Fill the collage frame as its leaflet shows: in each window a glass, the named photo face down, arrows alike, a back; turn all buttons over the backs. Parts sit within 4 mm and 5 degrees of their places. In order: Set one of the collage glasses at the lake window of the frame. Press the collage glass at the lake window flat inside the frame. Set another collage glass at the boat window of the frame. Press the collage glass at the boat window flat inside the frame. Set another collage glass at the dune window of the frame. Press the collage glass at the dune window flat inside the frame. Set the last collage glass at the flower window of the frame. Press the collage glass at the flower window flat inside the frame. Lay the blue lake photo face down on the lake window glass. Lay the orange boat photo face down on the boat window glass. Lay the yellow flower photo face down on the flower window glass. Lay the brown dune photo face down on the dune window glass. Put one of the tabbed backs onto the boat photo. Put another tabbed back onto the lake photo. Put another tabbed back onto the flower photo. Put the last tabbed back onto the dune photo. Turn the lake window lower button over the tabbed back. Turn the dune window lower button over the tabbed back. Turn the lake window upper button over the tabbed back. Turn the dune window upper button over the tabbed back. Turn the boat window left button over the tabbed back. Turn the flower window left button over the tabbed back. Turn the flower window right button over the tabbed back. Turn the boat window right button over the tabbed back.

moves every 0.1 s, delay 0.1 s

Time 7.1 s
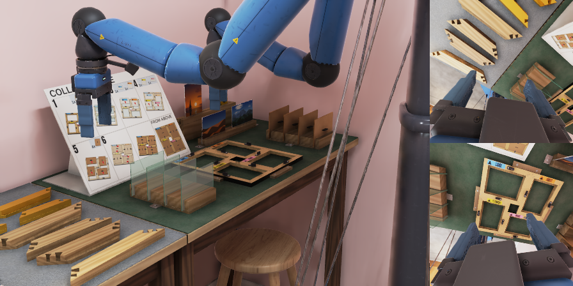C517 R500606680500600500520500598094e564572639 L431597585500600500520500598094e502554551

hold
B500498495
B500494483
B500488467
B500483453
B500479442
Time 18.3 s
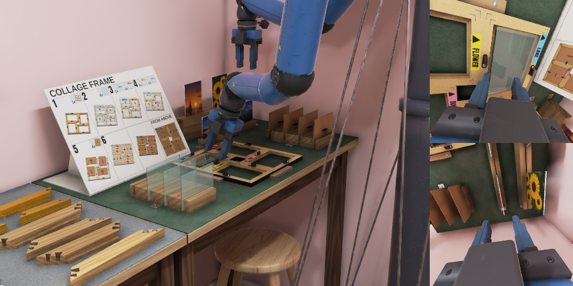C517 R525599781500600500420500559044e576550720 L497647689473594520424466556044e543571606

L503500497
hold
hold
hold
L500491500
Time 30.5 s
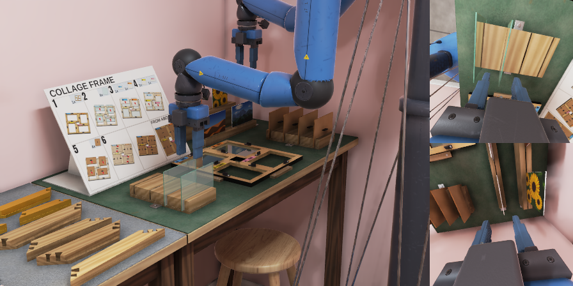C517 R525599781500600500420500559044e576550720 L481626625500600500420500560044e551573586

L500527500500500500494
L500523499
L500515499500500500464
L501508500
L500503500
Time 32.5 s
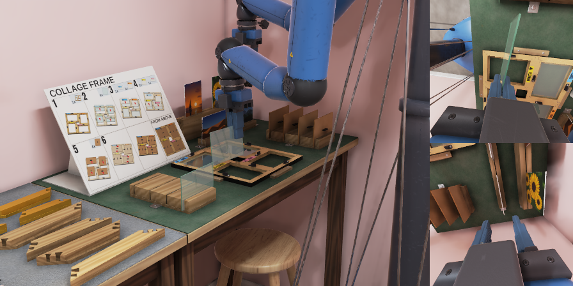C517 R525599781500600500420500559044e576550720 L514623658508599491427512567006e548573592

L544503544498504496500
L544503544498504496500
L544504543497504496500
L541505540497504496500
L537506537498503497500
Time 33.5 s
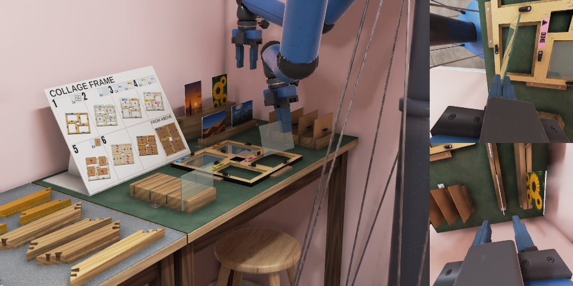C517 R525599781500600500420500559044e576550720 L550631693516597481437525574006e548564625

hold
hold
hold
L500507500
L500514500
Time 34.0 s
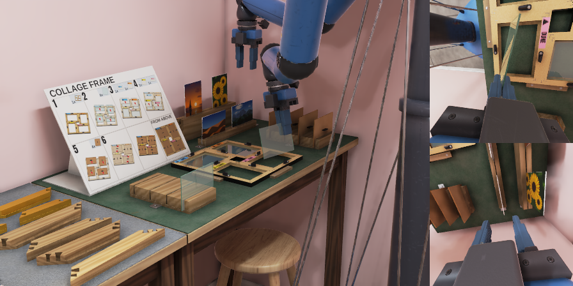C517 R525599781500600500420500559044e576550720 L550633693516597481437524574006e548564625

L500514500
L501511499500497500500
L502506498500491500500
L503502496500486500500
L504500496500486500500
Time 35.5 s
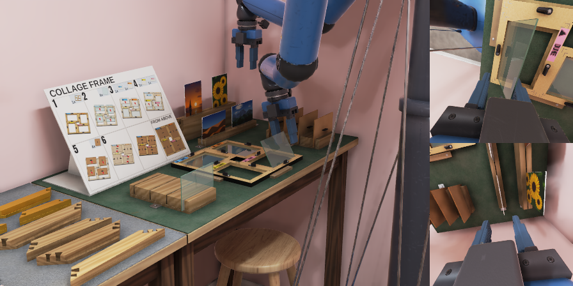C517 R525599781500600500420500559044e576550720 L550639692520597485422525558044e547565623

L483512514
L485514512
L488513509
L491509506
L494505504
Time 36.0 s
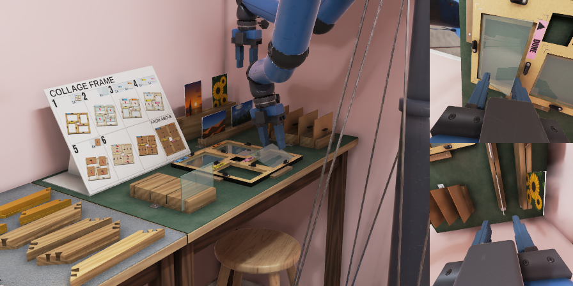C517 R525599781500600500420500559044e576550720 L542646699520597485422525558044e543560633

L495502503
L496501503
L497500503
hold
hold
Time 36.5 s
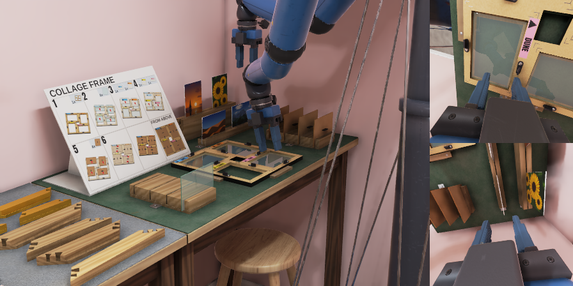C517 R525599781500600500420500559044e576550720 L540647700520597485422525558044e541557637

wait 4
L501500499
hold
hold
hold
L500490499
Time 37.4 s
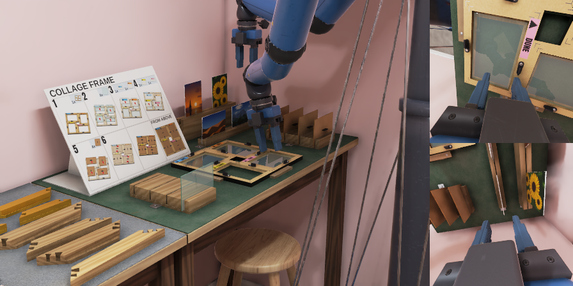C517 R525599781500600500420500559044e576550720 L540647700520597485422525558044e542557637

L498481498
L493476488501500501500
L486475475501500502500
L479479461502500503500
L473484451502500503500
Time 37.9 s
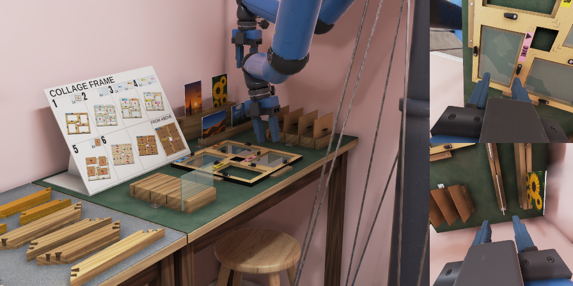C517 R525599781500600500420500559044e576550720 L538639697519597486422523558044e542564626

L470489446502500503500
L470492446502500503500
L470494447502501504500
L470493447502501504500
L469493446501500504500
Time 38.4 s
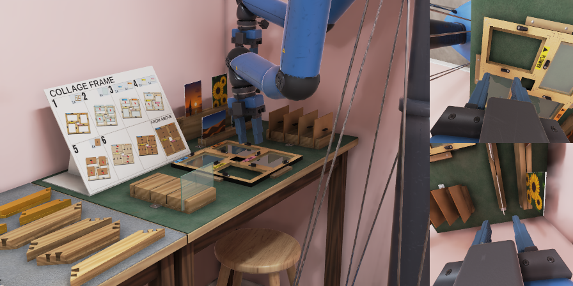C517 R525599781500600500420500559044e576550720 L521631667512599492421515559044e546572599

L470493446501500504500
L470493446502500504500
L470493446502500504500
L471493448502500504500
L472494452501500504500
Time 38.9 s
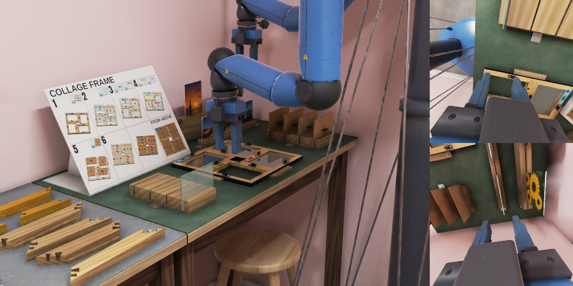C517 R525599781500600500420500559044e576550720 L505627638506600497420506559044e555573582

L476495459501500504500
L481496467
L487497476500500502500
L492498485
L496499493
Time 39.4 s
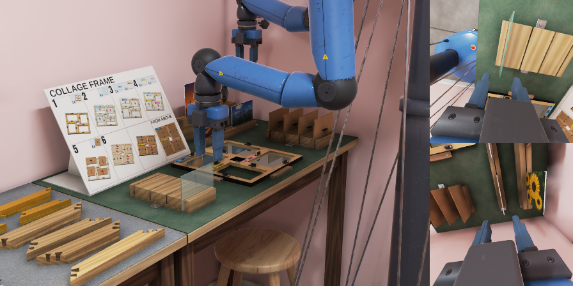C517 R525599781500600500420500559044e576550720 L493624618501600500420501559044e563572580

hold
L500500499
hold
L500501500500500500497
L501507500
L501514500
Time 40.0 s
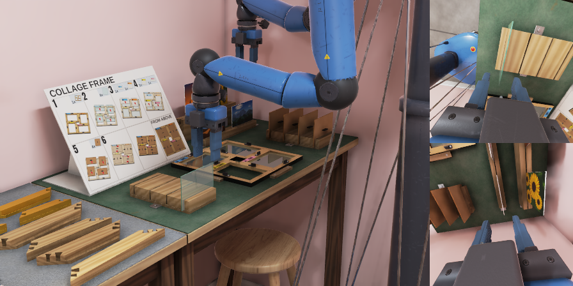C517 R525599781500600500420500559044e576550720 L492624616500600500420500559044e563572580

L501523500
L500528500501501501500
L500523500501501501495
L500515500500500500460
L500508500
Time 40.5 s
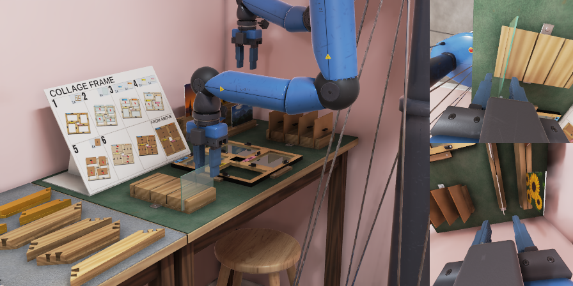C517 R525599781500600500420500559044e576550720 L492636616500600500420500560036e563572580

L500503500
hold
hold
L501492500
L501482500
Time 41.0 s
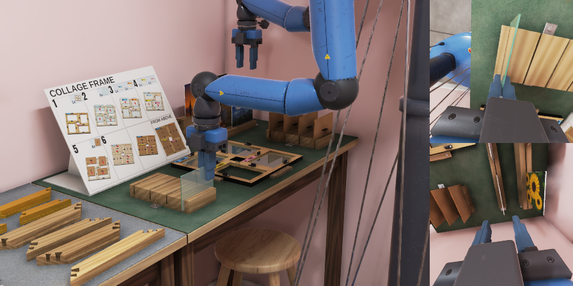C517 R525599781500600500420500559044e576550720 L492638616500600500420500560006e563572580

L502472502500502500500
L505466506499506499500
L513472517497516497500
L521483528495526495500
L527494537493535494500
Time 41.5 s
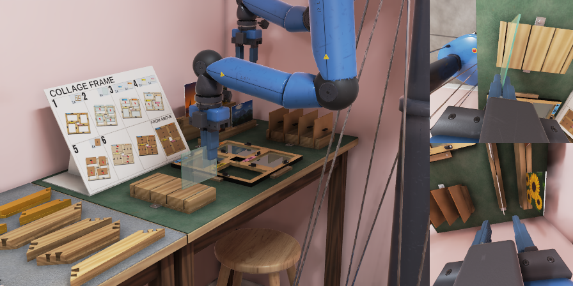C517 R525599781500600500420500559044e576550720 L495624620502600498428503569006e562572579

L531501542491540494500
L532505544490542495500
L532507544490542497500
L530507542490540499500
L527508539491537500500
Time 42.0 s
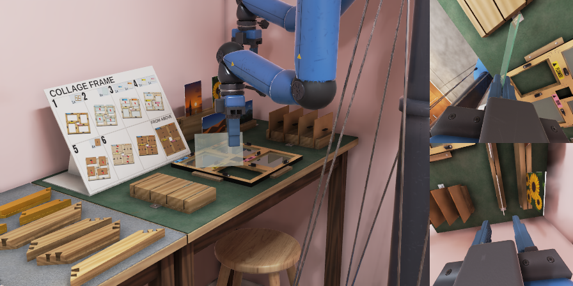C517 R525599781500600500420500559044e576550720 L511624642501598478492522597006e551573586

L521511532492530500500
L515513523495522501500
L508513513498512501500
L502512505
L500507500
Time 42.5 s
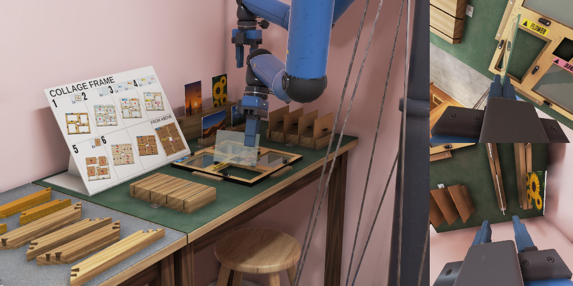C517 R525599781500600500420500559044e576550720 L521631657486594469538534586006e548572598

L500502499
hold
hold
hold
hold
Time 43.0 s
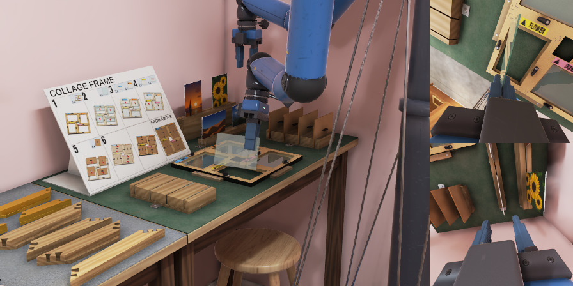C517 R525599781500600500420500559044e576550720 L521632657486594469538534586006e548572598

L500500501
hold
L500499500
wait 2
L500506500
L499513499499500500500
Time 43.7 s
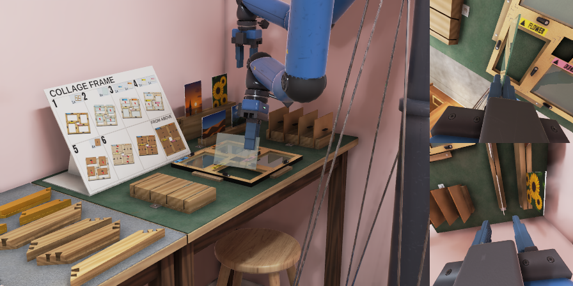C517 R525599781500600500420500559044e576550720 L521632657486594469538534586006e548572598

L499514499
L500511499500501500500
L498507496501505500500
L496503491500510500500
L495501488500513500500
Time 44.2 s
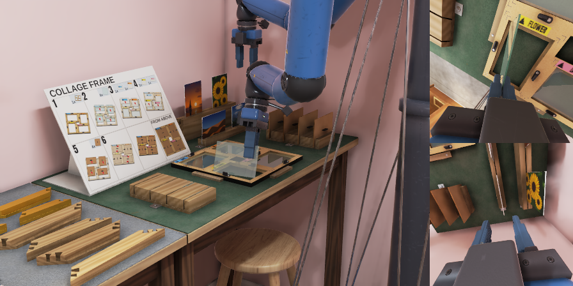C517 R525599781500600500420500559044e576550720 L521639656486594469541534585006e548572598

L495500488500513500500
L495500490500509500500
L496500494500505500538
L498500497
L500500499
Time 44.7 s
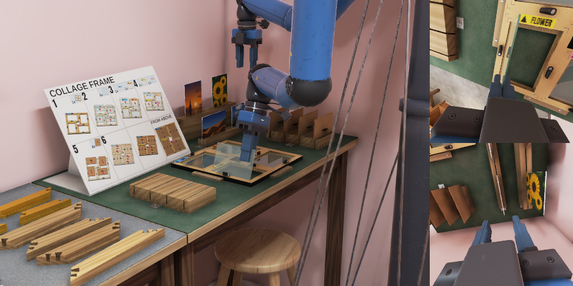C517 R525599781500600500420500559044e576550720 L518639651480594473556534576006e550573591

hold
hold
hold
hold
hold
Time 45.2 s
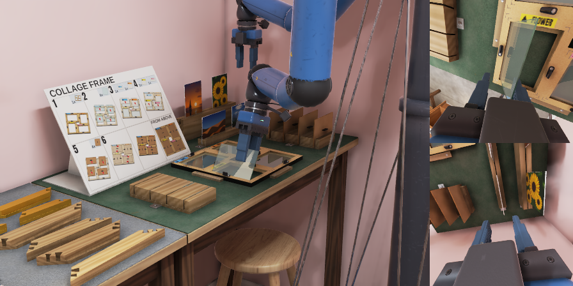C517 R525599781500600500420500559044e576550720 L518639651480594472556534575044e550573590

L501500501
L504502506
L508504511
L511508515
L513511516
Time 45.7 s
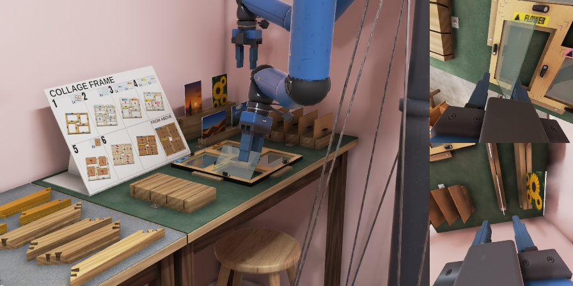C517 R525599781500600500420500559044e576550720 L520640654480594472556534575044e549573593

L511512514
L508512510
L506508508
L505503505
L504500505
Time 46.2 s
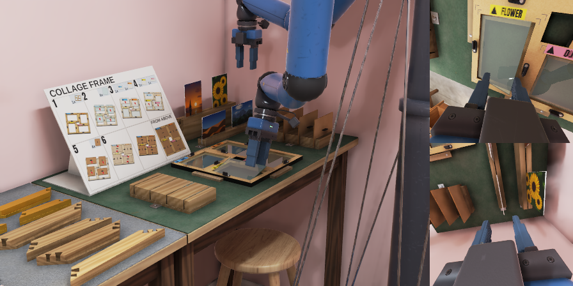C517 R525599781500600500420500559044e576550720 L525646661480594472556535575044e549572600

L503500505
L502500503
hold
hold
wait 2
L500491499
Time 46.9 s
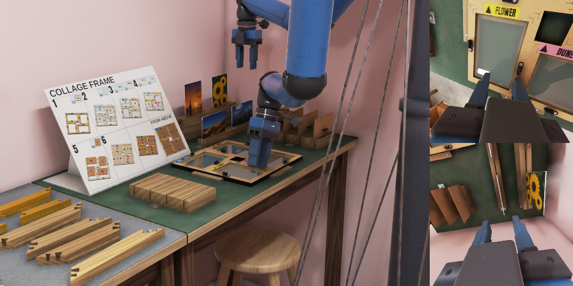C517 R525599781500600500420500559044e576550720 L526646662480594472556534575044e549572601

L498482498
L490473493502501500500
L481467486504501500500
L471467478505501499500
L462471473507501499500
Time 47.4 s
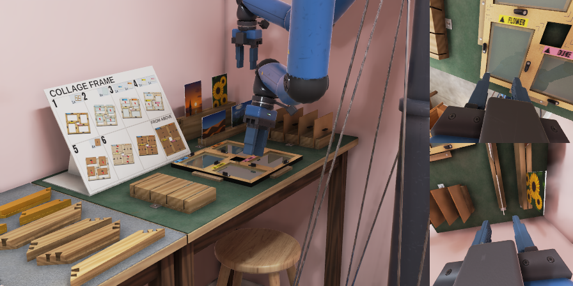C517 R525599781500600500420500559044e576550720 L522635659480595476557531576044e549573595

L458475470508501499500
L457476469508501500500
L457477469508501500500
L457477470508501500500
L457477470508500500500
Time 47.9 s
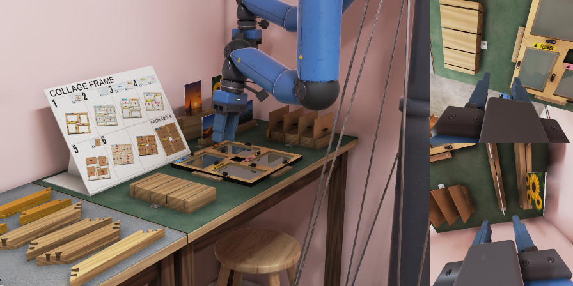C517 R525599781500600500420500559044e576550720 L500621643482598491559518579044e554573582

L457477470508500500500
L458479471508501500500
L461480472507501500500
L467483476505500500500
L474486482504500500500
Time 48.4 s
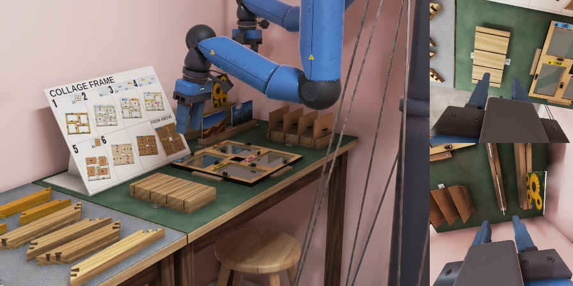C517 R525599781500600500420500559044e576550720 L478609627484598507560505580044e554573585

L482490488503500500500
L489493492502499501500
L495497496
L499499499500500500500
hold
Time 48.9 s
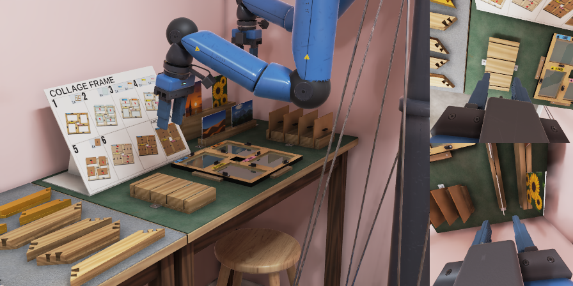C517 R525599781500600500420500559044e576550720 L469604621483598512560500580044e549573587

hold
hold
R500504500e500504501 L500504500e500504500
R500511500e500511501 L500511500e500512500
R500518500e500518501 L500519499e501518500
R500524500e500520500 L500524500e502520499
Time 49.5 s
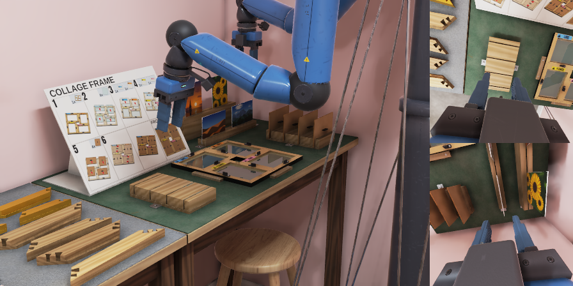C517 R525601781500600500420500559044e576552720 L469607621484598512560500580044e549575587

R500524500e500520500 L500524500e502520499
R500522500e500520500 L500522500e501520500
R500519500e500520500 L500519500e500520500
R500519499e500520500 L500518500e500520500
R500518500e500520500 L500518500e500520500
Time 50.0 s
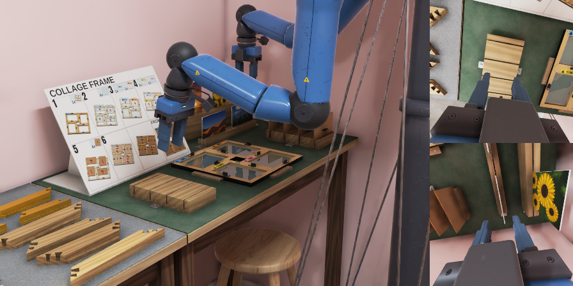C517 R525613781500600500420500559044e576563720 L469618621484598512560500580044e550586587

R500519500e500520501 L500520499e501520500
R500518500e500520501 L500518500e500520500
R500513500e500519501 L500513500e499520501
R501505500e500511501 L500505500e499512500
hold
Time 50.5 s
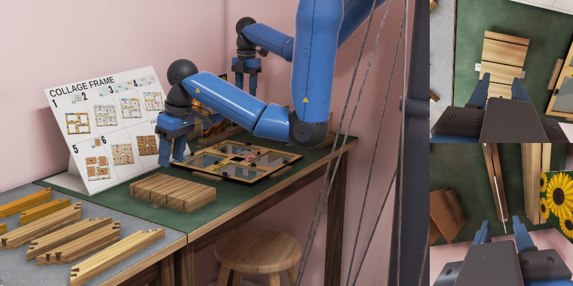C517 R525623781500600500420500559044e576574720 L469629621484598512560500580044e549597587

hold
R500501499
hold
R500502500500500500497
R501507502
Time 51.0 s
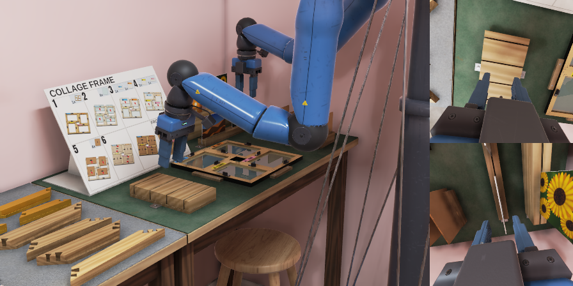C517 R525624781500600500420500559044e576574720 L469629621484598512560500580044e549598587

R502515503499501500500
R502523503499501500497
R502528503500500500496
R501524502
R500516500501500500464
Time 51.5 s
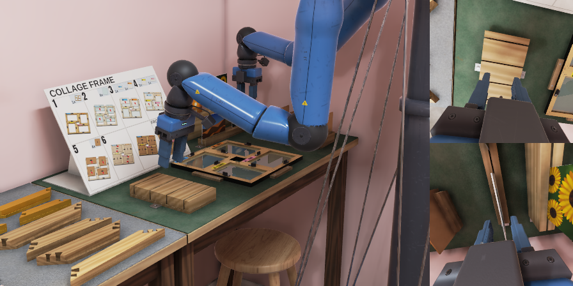C517 R526633782500600499420501560037e576574721 L469629621484598512560500580044e549598587

R500508500
R500504499
hold
hold
R500491500
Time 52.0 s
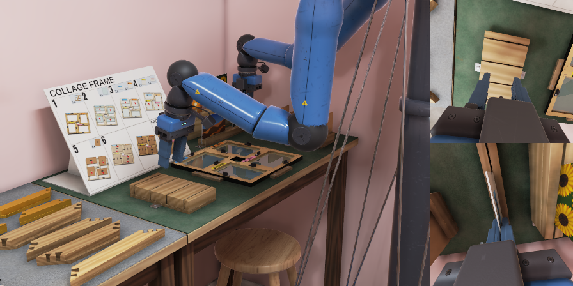C517 R526638782500600500420500560006e576574721 L469629621484598512560500580044e549598587

R500480499
R499471497500501500500
R498469490499502499500
R495477474498503497500
R491489458497505496500
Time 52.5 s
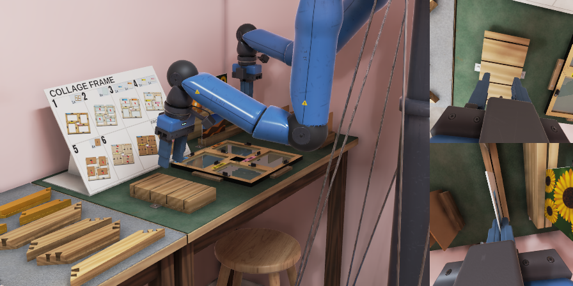C517 R525627781500600500421500561006e576575720 L469629621484598512560500580044e549598587

R488501446497507496500
R486508440496510495500
R485511439496515496500
R483510439497521498500
R481508439499529499500
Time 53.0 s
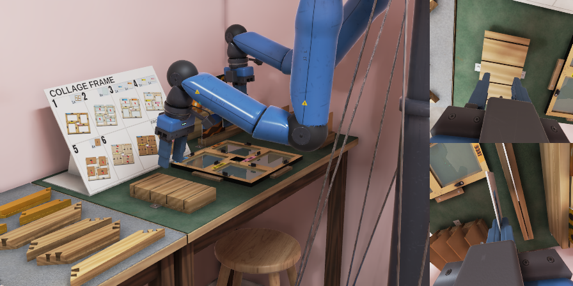C517 R518627752507600494433509574006e575582706 L469629621484598512560500580044e549598587

R480506440500537500500
R479504443501542501500
R480502448502545501500
R480501453503547501500
R481500457504548500500
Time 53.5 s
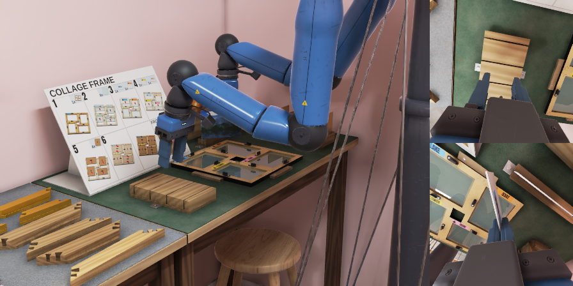C517 R508630721502600493497508600006e577588691 L469629621484598512560500580044e549598587

R482498460505548498500
R483497463505548498500
R485496465504549497500
R486496467503548496500
R486496469503548495500
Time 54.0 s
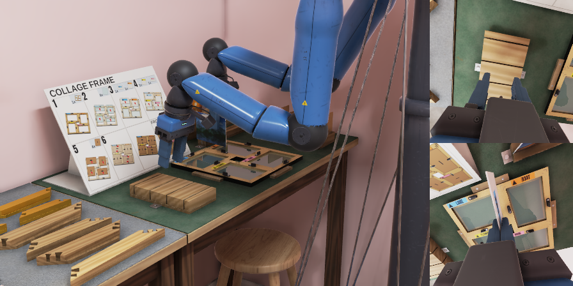C517 R498629699502600501577498564006e573587682 L469629621484598512560500580044e549598587

R487496470502548494500
R488496471501545494500
R489498474500540495500
R491502479499533496500
R494506484499525497500
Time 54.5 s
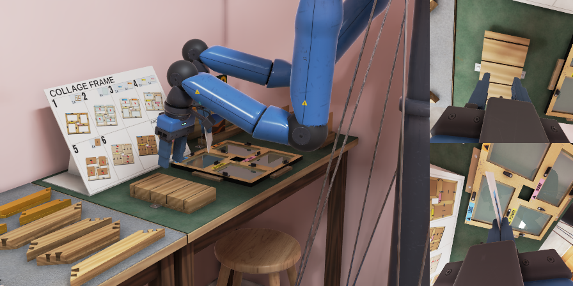C517 R492627684513599499599487491006e562581677 L469629621484598512560500580044e549598587

R497509490499515498500
R498511496
R500508500500501500500
hold
R500500500
